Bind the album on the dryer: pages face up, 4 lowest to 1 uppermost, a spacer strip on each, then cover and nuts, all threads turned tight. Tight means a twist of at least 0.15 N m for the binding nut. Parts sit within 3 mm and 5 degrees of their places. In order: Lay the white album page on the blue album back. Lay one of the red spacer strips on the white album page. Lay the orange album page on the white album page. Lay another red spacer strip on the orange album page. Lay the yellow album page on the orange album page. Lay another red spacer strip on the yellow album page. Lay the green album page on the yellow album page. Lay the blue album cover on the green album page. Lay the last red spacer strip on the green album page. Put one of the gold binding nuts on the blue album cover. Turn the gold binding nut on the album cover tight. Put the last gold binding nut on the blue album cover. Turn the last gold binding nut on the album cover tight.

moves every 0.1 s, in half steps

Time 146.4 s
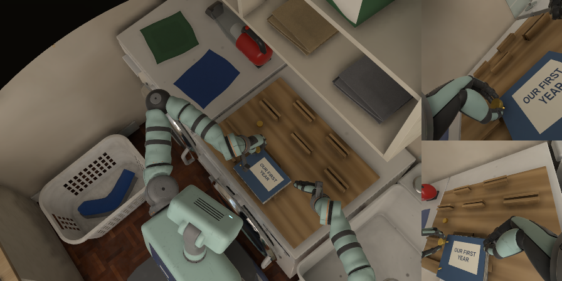C566 R522879366419539544556572541000t512534604i518542605m504541605e560830262 L489886401500600500425500434018t513476604i521446605m506445605e411834425

R475506504480506500500 L501502494500458500500
R463510508470508501500 L501502494500444500500
R456512512464512500500 L501502494500438500500
R449514512460514501500 L502502493500438500500
R446514512457514501500 L502502493501438502500
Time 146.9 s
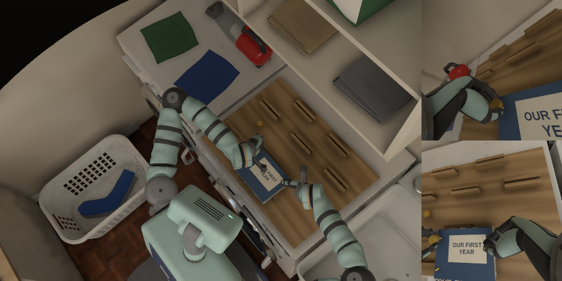C566 R511882369423551538558581511000t512534604i518542605m504541605e556822277 L489887401500600500469500405018t513476604i521446605m506445605e426830423

R449514512457514501500 L501502492501444502500
R452516510462512500500e469492570 L501502492500458500500e522414467
R458516508469510499500e451490587 L501500494500474500500e511394459
R471516505477508500500i500497499e454488574 L502496496499486498500e491446479
R483516501487504500500 L500500497
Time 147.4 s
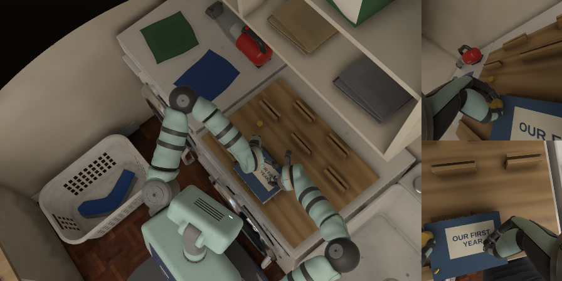C566 R500887372426561528558579481000t512534604i518542605m504541605e547817295 L490887401500600500497500400018t513476604i521446605m506445605e437810413

R493514501493502501500 L499506498
Rt501504500 L500508497e482508509
R500504497 L502508496e483506508
R501502494 L501506494e482506509
Rt501504499 L501506494
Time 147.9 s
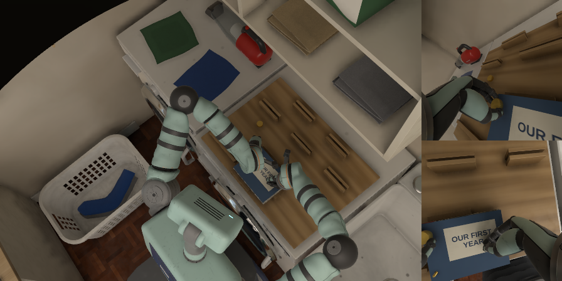C566 R500888372426561527557579479000t512535605i518542605m504541605e546818297 L489889401500600499497499400018t513476604i521446605m506445605e438809412

L500502497502508499500
Rt501503498 L502502496500546500500t502490498i498505498
L502502496500586500500m499505498
L500502497500604500500t501491498
L499502496500608500500t500489497
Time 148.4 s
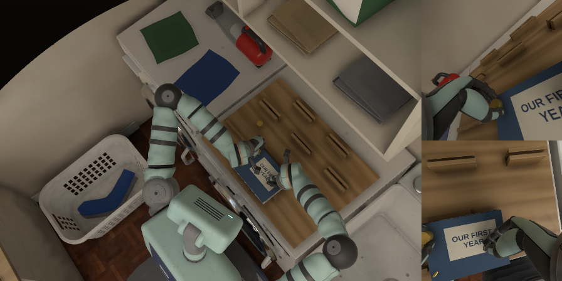C566 R500888372426561527557579479000t513535604i518542605m504541605e546818297 L490890401499600499438499422018t516476604i519446605m505446605e423817420

L499502496500608500500
L499502496500608500500t498489497
L500502497499602498500
L500502497499596498500t497490497m501505498
L500500497499592498500
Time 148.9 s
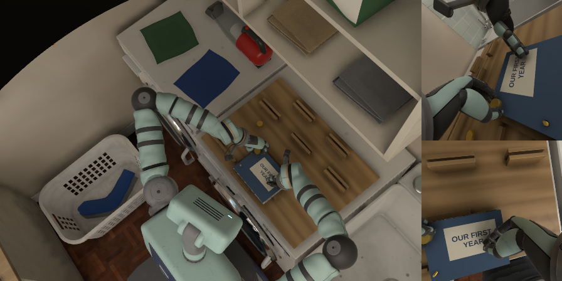C566 R500888372426561527557579479000t513535604i518542605m504541605e546818297 L489890401498600501400498507018t515475604i519446605m505445605e402823421

L502502499499588498500
L503502500499590498500
L503500498499600498500
L505500496497606500500t498494498i500504499m500504499
L505500496497608500500t500498500i500501500m500501500
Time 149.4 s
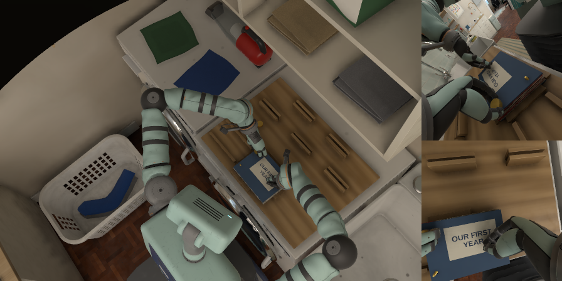C566 R500888372426561527557579479000t513535604i518542605m504541605e546818297 L489890401499600501445499583018t515476604i520446605m506445605e409829424

L503500495497582500500t500501500i500499500m500499500
R501502494 L503502495499500498500i499498500m500498500
R499504496 L501502494500426500500t499501500i500498500m500497500e435486495
R496506495 L496500495500398500500t499501500i500497500m500497500
R498508494 L498498494500394500500i500498500
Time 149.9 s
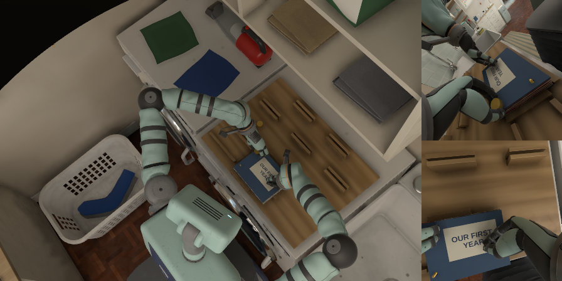C566 R499889372426561527557579479000t513535604i518542605m504541605e546818297 L489890401499600500420499560025t515479605i520442605m506441605e406828423

R501512494 L501502494500400500500t500502500
R503510498 L503502495500408500500t499502500i500499500m500499500
R503508498 L502502493500410500500i500499500
R500508497t500503499 L501500494500408500500t499501500
R500508497 L502500496500404500500t499501500i500499500e520494500
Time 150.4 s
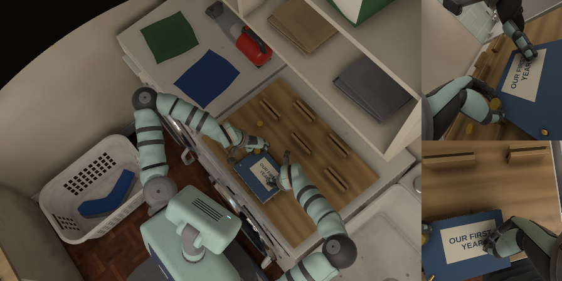C566 R500890372426561527558579479000t513534604i518542605m504538604e546819297 L489890401499600500403499476028t514481605i520441605m506440605e403824422

L505500496500396500500
L505500496500392500500
L503498498502390499500
L502500496501390502500t499495500i500504500m500504500e591466480
L502502496501392502500
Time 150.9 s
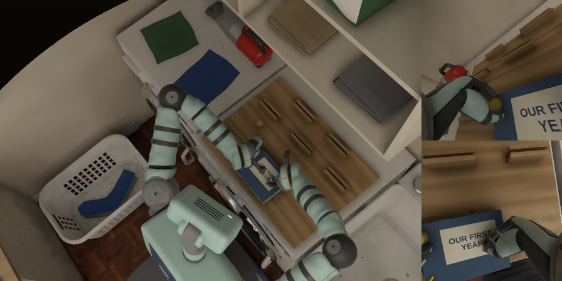C566 R500891372426562527558579478000t513534604i518542605m504537604e546819297 L490890401501600499469499405025t513479605i520442605m506442605e427816419

L502500496501440502500i500504500m500504500e540466476
L500500497501526502500t500498499i500499500m499500500
L498500497501586502500t501494498i500501499m499502499
L498500497500606500500t501493498
L500500497500608500500t500493498i500503499m500504498
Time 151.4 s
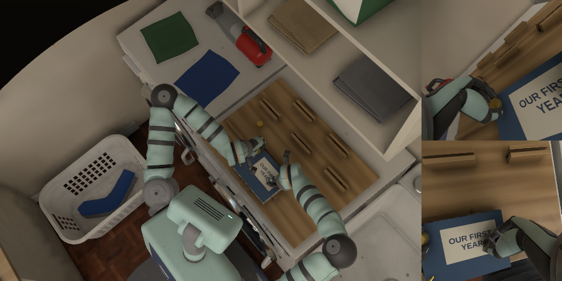C566 R500891372426562527558579478000t513534604i518542605m504537604e546819297 L489890401500600499430499429019t514475604i520444604m505443605e420818420

L502500499500608500500t499493498
L503500498500604500500t499492498i499504500m500504499
L502500496500598500500e428506493
L502500496499592498500t499491498m500505499
L503500498499590498500t499491498i500504499m501506499
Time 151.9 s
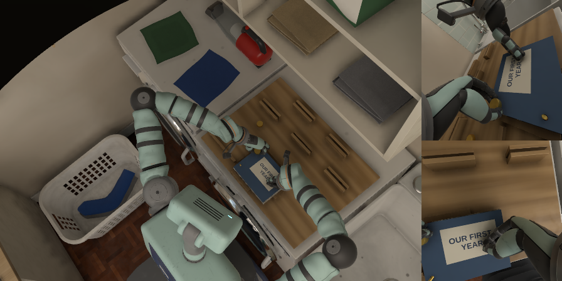C566 R500891372426562527558579478000t513534604i518542605m504537604e546819297 L489890401499600500401499514018t513475604i519445605m505444605e402822421

L504502499499590498500i500504499e493532508
Rm499504501 L505500496499594498500t499490497
L503500495497602500500t499490497
Rt501503499 L503500495498608501500t500496499i500502500m500502499
L503500495500610500500t500501500i500499500m500499500
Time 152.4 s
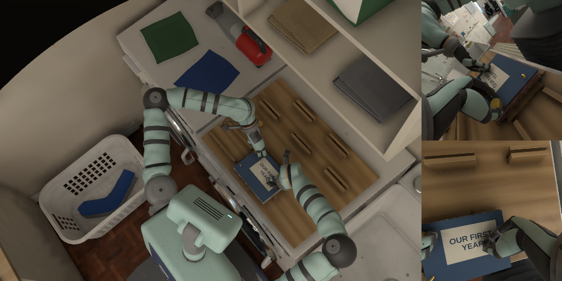C566 R500891372426562527558579479000t513534604i518542605m503537603e546819297 L489890401500600501453499588019t514476604i520445605m506444605e410830424

Ri499497499 L502500493499578498500
L502500493498534501500t499501500i500498500m500498500
Rm500504502 Lt499501500i500497500m500497500
Rt500504499 Lt499501500m500497500
L499502496500498500500
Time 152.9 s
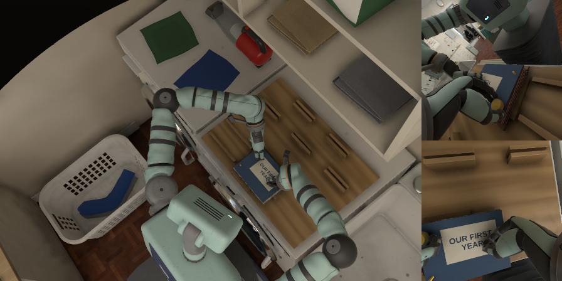C566 R500891372426562527558579479000t513533604i517542605m504537603e546819297 L490890401500600500476500597026t514480605i520442605m506441605e418832424

Rm500503501 L500502497500468500500t499500499
L502502499501424502500e432486498
L499502498501400502500
L499502498502392499500
L500502497500398500500t500501500i500499500
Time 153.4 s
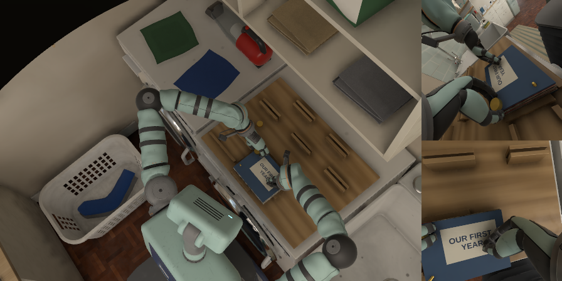C566 R500890372426562527558579478000t513533604i517542605m504537603e546819297 L489890401499600501415499552027t513480604i520441605m506440605e405828423

L502500493500406500500t500501501e459474487
L502500493500410500500
L502500493500412500500
L501502494500410500500
L502502496500402500500
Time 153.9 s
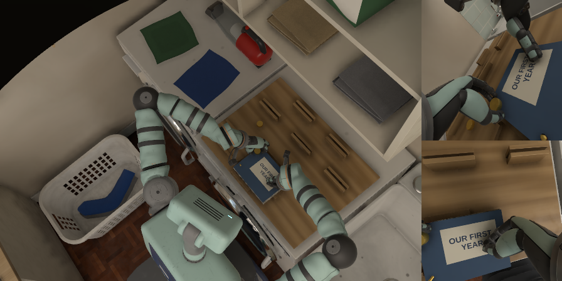C566 R500891372426562527558579478000t513533604i517542605m504537603e546819297 L489890401499600499405499469028t513481605i520440605m506440605e404823421

L505500496500394500500t500501500
Rt500503499 L505500496502392499500e578482495
L502500496503392500500t500497500i500501500m500502500
L502500496501390502500t500495500i500504500m500505500
L502502496501400502500t500495500e580458465
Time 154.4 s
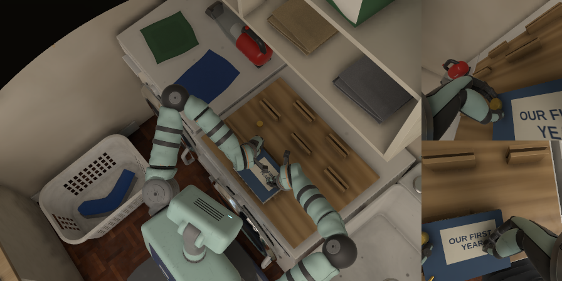C566 R500891372426562527558579478000t513533604i517542605m504537603e546819297 L490890401501600499475499403023t513478605i520443605m506443605e430815418

L500500497501472502500t500499500i500499500m499500500
L500500497501556502500t500495499i499500500m500502499
L499502498500598500500t501490497i499503499m500505498
L498502497500608500500t501485495i499506498m500507497e365552532
L500500497500608500500i500505499
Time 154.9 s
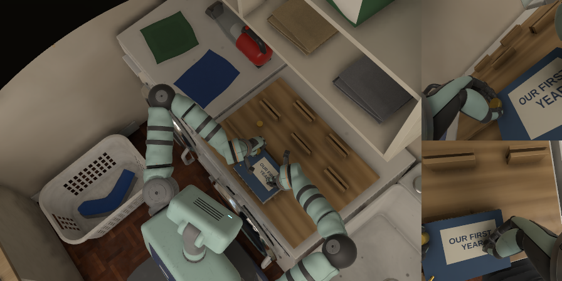C566 R500890372426562527558579478000t513533604i517542605m504537603e546819297 L489890401500600500424499435018t514475604i519444604m505444605e418819421

L502500496500608500500i500505499m500507498
L502500499500602500500
L503500498500596500500
L503500498497592500500t499488497
L503500498497590500500
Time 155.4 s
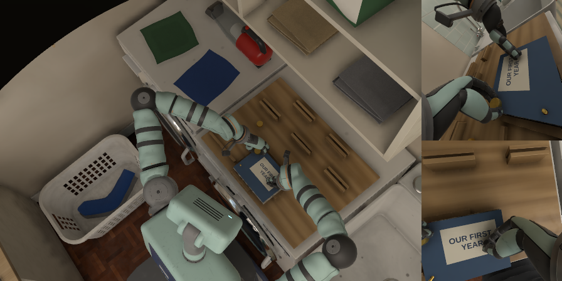C566 R500891372426562527558579478000t513533604i517542605m504537603e546819297 L489890401498600500402498521018t514475604i520445605m506444605e402823421

L503500498499590498500
L505500496499598498500
L503500495499606498500t499491497i499504499m500505498
L503500495497608500500t500497500i500501500m500501500
Ri500498499 L503500495498588501500t500501500i500499500m500499500
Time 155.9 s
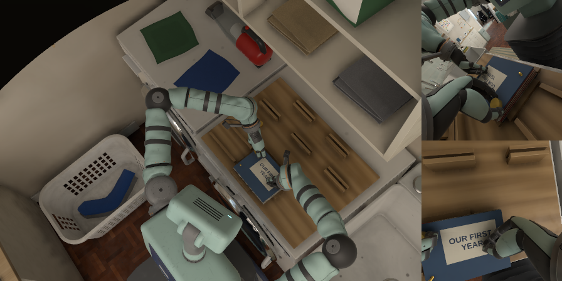C566 R500891372426562527558579478000t513533604i517542605m504537603e546819297 L490890401500600500459500591019t515476605i520445605m506444605e412830424

L503500495498508501500i500498500m500498500
L501500494498432501500t499501499i500498500m500497500
L496500495501398502500t499501499i500497500m500497500
L499502496501394502500i500498500e430472486
L502500496500402500500t500502500i500499500
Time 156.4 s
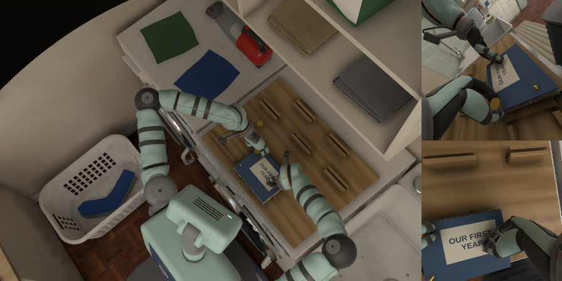C566 R500890372426562527558579478000t513533604i517542605m504537603e546819297 L489890401499600500411499546025t514479604i520441605m506441605e404827423

L503500495500408500500t499502500m500499500
L502502493500410500500t499502500i500499500
L501502494500410500500
L502502496500406500500
L503500498502400499500
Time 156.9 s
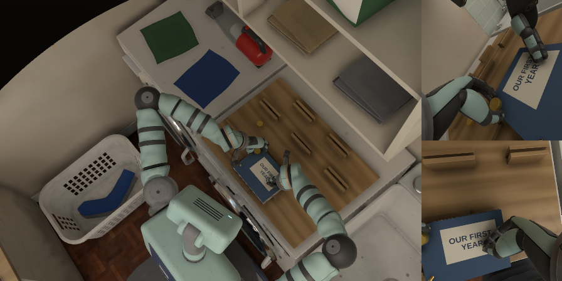C566 R500890372426562527558579478000t513533604i517542605m504537603e546819297 L489890401499600499408499461028t513481604i520440605m506440605e405823422

L505500496502394499500e563482499
Ri500497499 L503500495500390500500
L502500496501390502500t499497500i500503500m500504500
L502500496501392502500t499496500m500505500
L502500496501426502500i500504500e555466472
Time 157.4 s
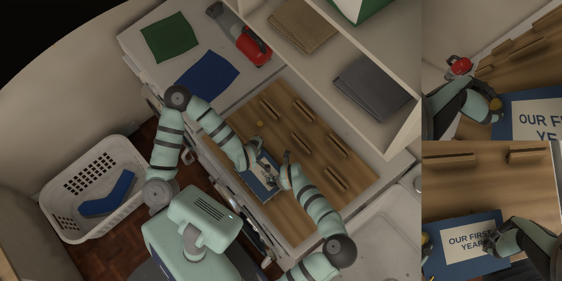C566 R500891372426562527558579478000t513533604i518541605m504537603e546819297 L490890401501600499481500402023t513478604i520443605m506443605e432814417

L500500497501508502500t500500501i500499500m499500500
L500502497501576502500t501496499i500501500m500502499
L498502497500602500500t501491498i499503499m500505498
L499500498500608500500t501487496i499506498m500507497
L500500497500610500500i499505499
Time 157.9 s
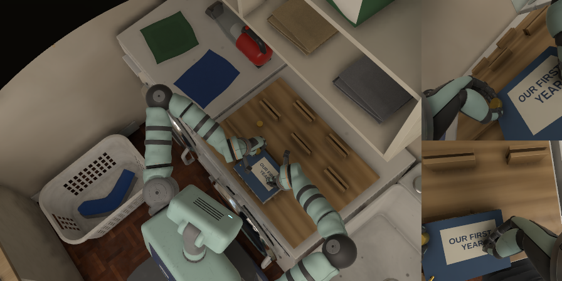C566 R500890372426562527558579478000t513533604i518541605m504537603e546819297 L489890401499600500419499441018t514475604i520445604m505444605e415820421

L502500496500608500500t500488497i499505499m500508498e392520498
L502500496499600498500
L502500496499592498500
L503502498499588498500i500505499
L503502498500588500500e492528506
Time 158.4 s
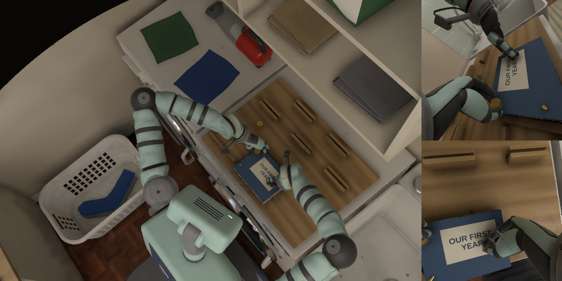C566 R500890372426562527558579478000t513533604i518541605m504537603e546819297 L489890401499600500404499527018t514476604i520445605m506445605e402823421

L503500498500594500500
L502500496499604498500
L503500495499608498500t499494498i499503499m500503498
L503500495498610501500t499500500i499500500m500501500
L502500493498586501500t500501500i500499500m500499500
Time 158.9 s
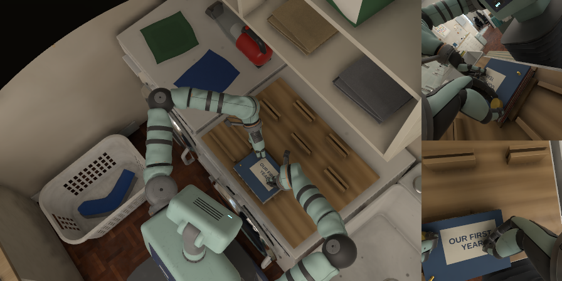C566 R500891372426562527558579478000t513533604i518541605m504537603e546819297 L490890401500600500466500594020t515478604i520445605m506445605e414832424

L501500494500542500500t500501500i500498500m500498500e521508501
Lt499501500i500497500m500497500
Lt499501500i500497500m500496500
Li500499500
Lt499501499m500499500
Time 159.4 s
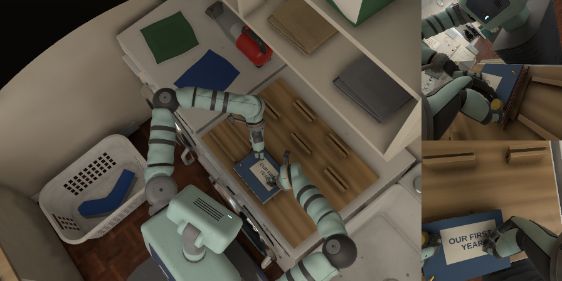C566 R500891372426562527558579478000t513533604i518541605m504537603e546819297 L490890401500600500476500597026t514480605i520442605m506441605e418832424

L500502497500494500500
L500502497500456500500
L500502497501414502500
L498500497501396502500m500499500
L498500497502394499500i500499500
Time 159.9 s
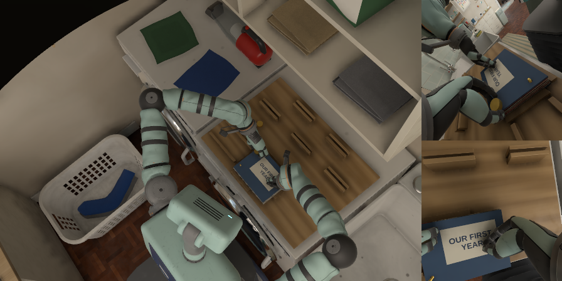C566 R500890372426562527558579478000t513533604i518541605m504537603e546819297 L489890401499600501423499563027t514480604i520442605m506441605e407829423

L502502496502400499500t499501501e445470485
L502502493500408500500i500498501
L502500493500412500500
L501500494500410500500i500499500
L502502496500406500500
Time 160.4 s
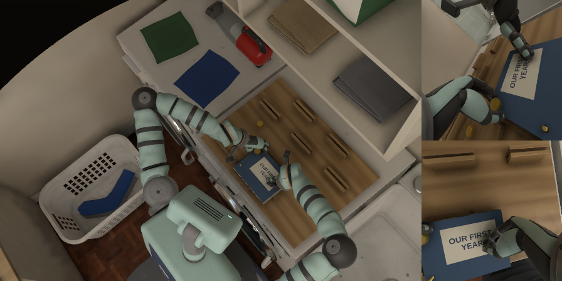C566 R500891372426562527558579478000t513533604i518541605m504537603e546819297 L489890401499600500402499481029t513482605i520440605m506440605e403823421

L503500498500400500500
L503500498500394500500
L503502495502392499500e579478494
L503502495502392499500t500495500i500503500m500504500
L502500496501390502500t500494500i500504500m500505500
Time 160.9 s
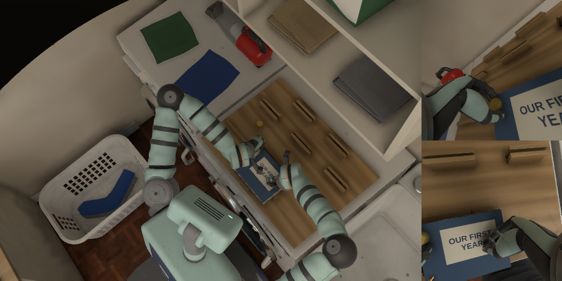C566 R500891372426562527558579478000t513533604i518541605m504537603e546819297 L490890401501600499463499407025t513479605i520441605m506442605e425817419

L500500497501418502500i500504500e562460469
L500500497501500502500t500498499i500499500m500501499
L499500496500574503500t500493498i500501500m500503499
L496502498501602502500t501488497i500504499m499506498
L499500498500608500500t501487496i499506498m499507497
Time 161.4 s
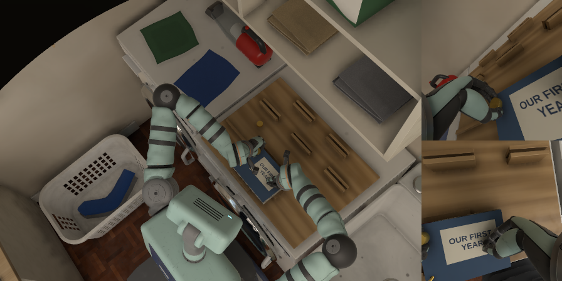C566 R500890372426562527558579478000t513533604i518541605m504537603e546819297 L489890401499600499435499424018t514475604i520444605m505444605e422817420

L503500498500610500500t500487496i499506498m500508497
L502500496500608500500i499506499
L502500496499600498500m500507498
L502502496499592498500
L502500496499590498500
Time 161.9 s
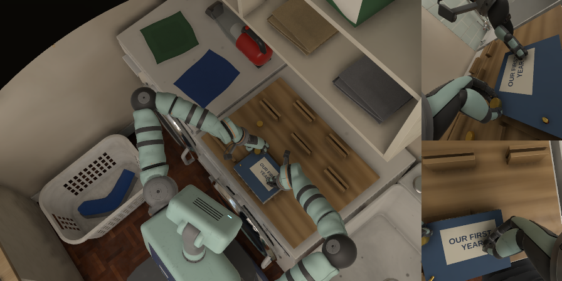C566 R500890372426562527558579478000t513533604i518541605m504537603e546819297 L489890401499600500400498509018t513475604i520444605m505444605e402823421

L503500498499590498500
L503500498500592497500
L503500495500602500500
L503500495500608500500t499493498i500503499m500504499
L502500493499610498500t500499500i500501500m500501500
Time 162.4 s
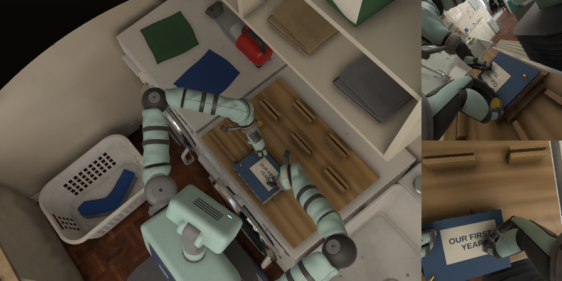C566 R500891372426562527558579478000t513533604i518541605m504537603e546819297 L489890401500600500448500585018t514476604i520444605m505445605e409829424

L502500493500570500500t500501500i500499500m500499500
L501502494501484502500t500501500i500498500m500498500
Re489512524 L499502496501418502500t499501500i500497500m500497500e431482493
L498500497501396502500t499501500i500496500m500496500
L499500496501396502500t500501499i500498500
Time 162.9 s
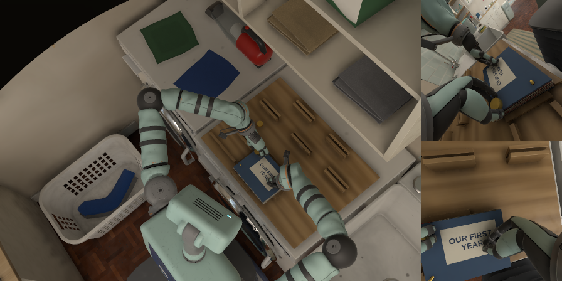C566 R500890372426562527558579478000t513533604i518541605m504537603e546819297 L489890401499600501418499557025t514479605i520441605m505441605e406827423

L502502493500404500500t500502500i500499500
L502502493500410500500t499502500
L501502494500410500500
L501500494500408500500i500499500
L502500496502404499500t500501500m501500500
